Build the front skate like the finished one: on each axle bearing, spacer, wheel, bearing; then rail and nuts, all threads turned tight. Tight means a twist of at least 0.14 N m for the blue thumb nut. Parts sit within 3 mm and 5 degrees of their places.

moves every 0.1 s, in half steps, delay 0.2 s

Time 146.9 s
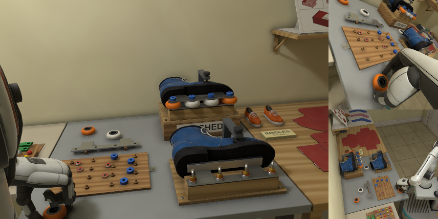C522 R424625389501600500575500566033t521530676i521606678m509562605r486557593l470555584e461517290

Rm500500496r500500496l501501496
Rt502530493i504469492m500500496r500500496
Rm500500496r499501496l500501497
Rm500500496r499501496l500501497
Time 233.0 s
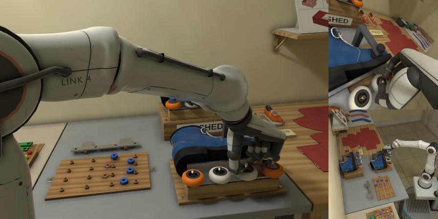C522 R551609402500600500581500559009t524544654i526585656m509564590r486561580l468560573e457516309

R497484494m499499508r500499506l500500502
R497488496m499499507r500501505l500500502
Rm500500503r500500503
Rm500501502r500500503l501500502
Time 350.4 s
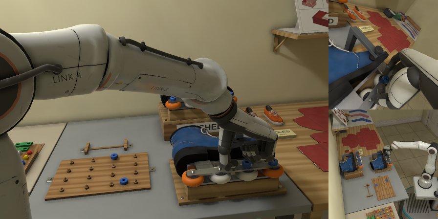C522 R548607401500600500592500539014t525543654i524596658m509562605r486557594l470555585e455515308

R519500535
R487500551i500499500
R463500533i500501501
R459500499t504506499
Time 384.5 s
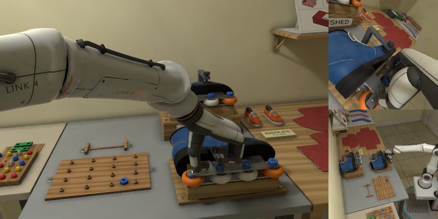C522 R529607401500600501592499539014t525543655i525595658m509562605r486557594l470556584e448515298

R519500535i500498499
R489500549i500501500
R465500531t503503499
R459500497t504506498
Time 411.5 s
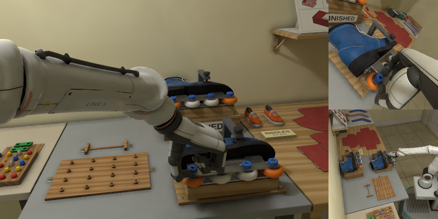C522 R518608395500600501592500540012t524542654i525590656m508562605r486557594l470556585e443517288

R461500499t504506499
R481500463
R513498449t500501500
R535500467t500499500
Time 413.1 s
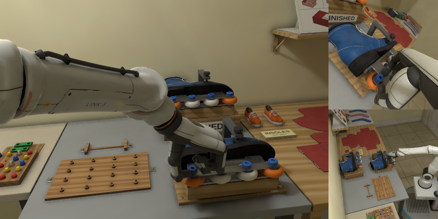C522 R517608395500600501592500540012t525543654i525590656m508562605r486557594l470556585e443517288

R461500499t504506499
R481500463
R513500449t500500499i500501500
R536502465t499499500
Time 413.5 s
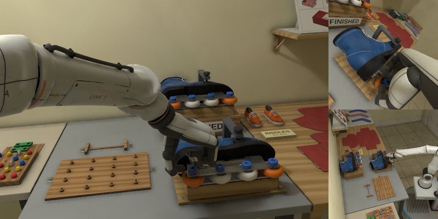C522 R512608400500600500592500539012t524542655i525590657m509562606r486557594l470556585e445516290

R538502499i500495498
R517500538i500497499
R489500551i499500500
R467502530t503503499i500502501
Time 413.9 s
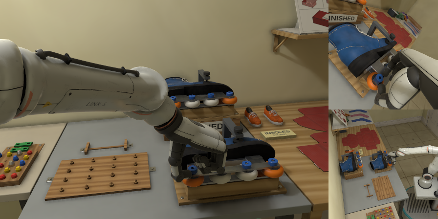C522 R518608396500600501592500540012t524542655i525588655m508562605r486557594l470556585e444516290

R461500497t504506499
R481500463
R513498451t500501500
R535502467t500499500
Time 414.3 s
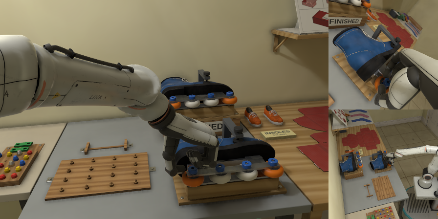C522 R512608400500600500592500539013t524542655i525591656m508562606r486557594l470556585e445516290

R539502501i500494499
R519500537t500499500
R489500551
R465502531i499502500
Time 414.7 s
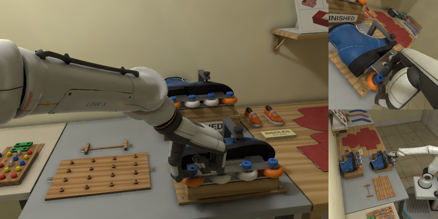C522 R517608395500600501592500540012t525542655i525590656m508562606r486557594l470556585e443517288

R461500497t503506499
R483500462i500502500
R513498449t500501500
R535502467i500496499
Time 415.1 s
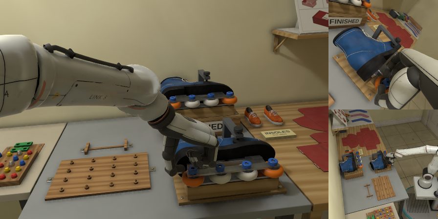C522 R512608400500600500592500539013t525542655i525590656m509562606r486557594l470556585e445516290

R539502501t499499500i500495499
R519500537i500497500
R489500549
R467502530t503503499i500501500
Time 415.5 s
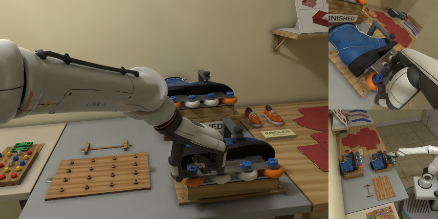C522 R517608395500600501592500540012t525543655i525590656m508562605r486557594l470556585e443517289

R460500503t504506499i500501500
R470500489
Rt500501500
Rt499499500
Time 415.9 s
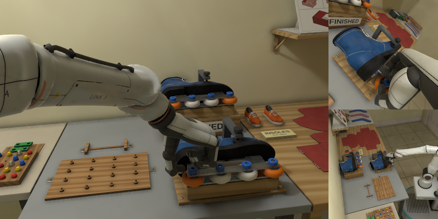C522 R512608400500600500592500539013t524542655i525590656m508562606r486557594l470556585e446516291

hold
R501500494
R511500472i499498499
R524500453
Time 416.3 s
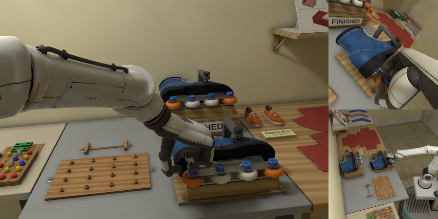C522 R511608400500600500592499540013t524542655i525592657m508562606r486557594l470556585e445516289

R536502465
R538502499i500494499
R519500537
R489500551
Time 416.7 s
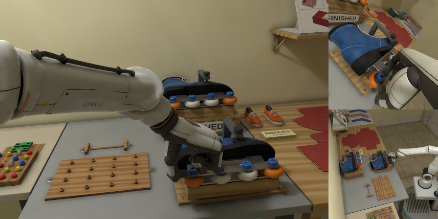C522 R515608394500600501592500540013t524542655i524592656m508562605r486557594l470556585e443517287

R465500533i499502501
R459500499t504506499i500502500
R482500467
R512498455t501501500
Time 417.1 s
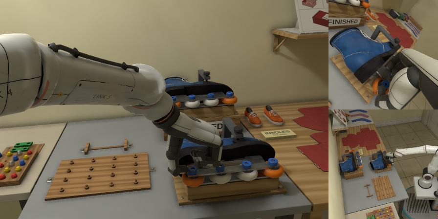C522 R514608401500600500592500540014t523540655i525589656m509562606r486557594l470556585e446516292

R533500470
R536502499i500495499
R518500529
R493500540i500499500
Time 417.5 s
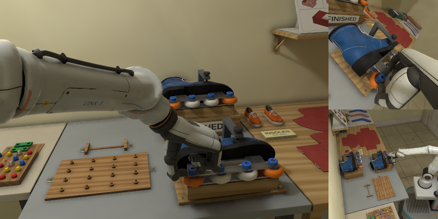C522 R515608395500600501592500540013t525543655i525592657m508562606r486557594l470556585e443517287

R472500523t502503499
R465500496t503505499i500501500
R482500469t501502499
R509500460
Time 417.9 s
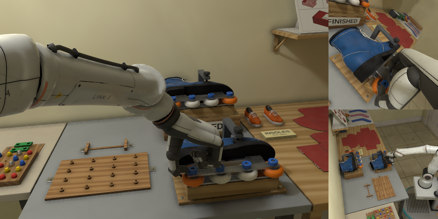C522 R515608400500600500592500540014t524541655i525590656m508562606r486557594l470556585e446516291

R530502474t499500500i500496499
R535502504i500495499
R518500531i499497500
R493500538
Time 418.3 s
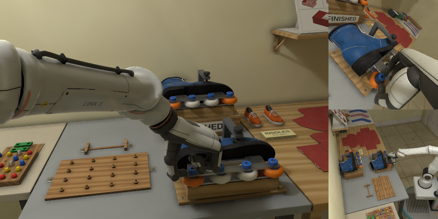C522 R515608395500600501592500540013t525543654i525592656m508562606r486557594l470556585e443517287

R471500521i500501500
R465500496t504505499
R482500471
R507500462t501500500
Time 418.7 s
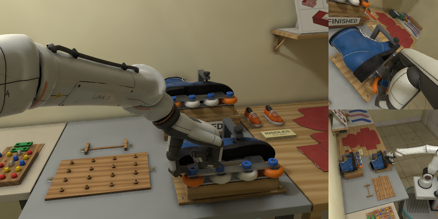C522 R515608400500600500592500540014t523541655i525590656m509562606r486557594l470556585e446516291

R530502474
R535502502t499499500i500495499
R519500529t499500500
R493500538
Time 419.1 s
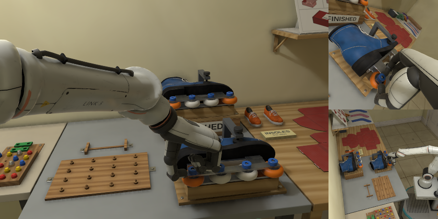C522 R515608395500600501592500540013t525542655i525592656m508562606r486557594l470556585e443517287

R472500523
R463500499t503505499
R482500471i500501500
R509498460
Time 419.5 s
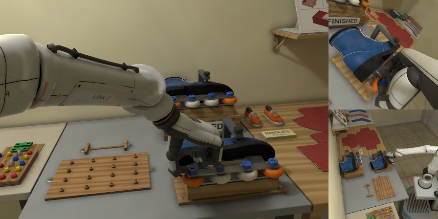C522 R515608400500600500592500540014t523541655i525590656m508562606r486557594l470556585e446516291

R530500472
R535502502t500499500i500495499
R519500529
R493500538i500499500
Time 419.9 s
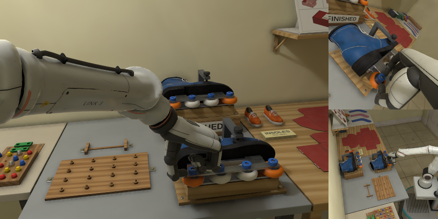C522 R515608395500600501592500540013t524543654i525593657m508562606r486557594l470556585e443517287

R472500523t502503500
R465500496t503506499
R482500469t501503500
R507500460t500501500
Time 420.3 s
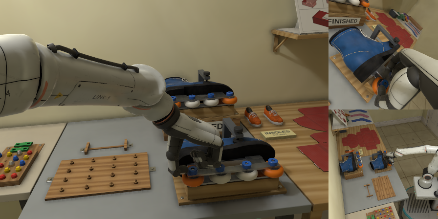C522 R515608400500600500592500540015t524540655i525590656m508562606r486557594l470556585e446516291

R530502474t500499500
R537502501i500495499
R519500529i500497500
R491500538i499499500
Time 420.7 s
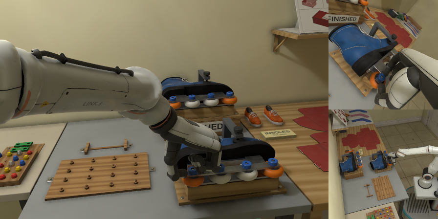C522 R515608395500600501592500540013t524543655i525592656m508562606r486557594l470556585e443517287

R470500524i499501500
R465500498t503506499
R482500469t501502499i500501500
R509500460t500501500
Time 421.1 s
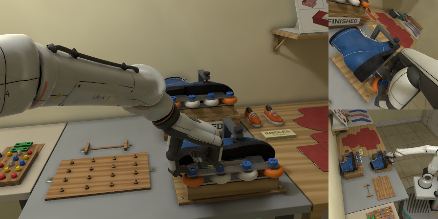C522 R515608400500600500592500540014t524541655i525590656m509562606r486557594l470556585e446516291

R530502474t500499500
R535502502i500495499
R518500529i500497499
R493500538i500498500
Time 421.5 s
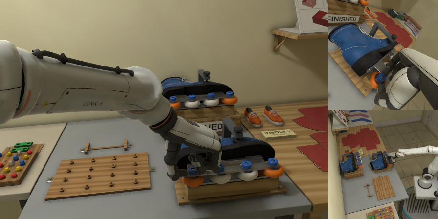C522 R515608395500600501592500540013t525543654i525592656m508562606r486557594l470556585e443517287

R471500521t502503500i500500501
R465500496t503506499i500501500
R482500471t501503500
R509500462t500501500
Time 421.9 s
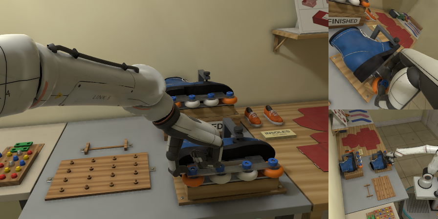C522 R515608400500600500592500540014t524540655i525590656m508562605r486557594l470556585e446516291

R530500474t500499500
R535502500i500495499
R518500529
R493500538i500499500
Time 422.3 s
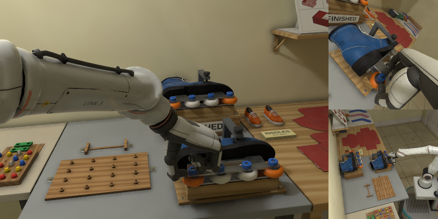C522 R515608395500600501592500540013t525543655i525592656m508562606r486557594l470556585e443517287

R472500523i500501501
R464500501t503506499
R476500482t501503500
R496500480500498500500t500501500
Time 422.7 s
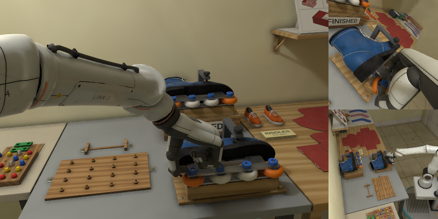C522 R515608400500600500592500540014t524541655i525590656m508562606r486557594l470556585e446516291

R514502487498486502500t500499500i499497499
R523502492498476502500t500501500i499498499
R518502497500482500500t500504500
R508500499500492500500t500504500
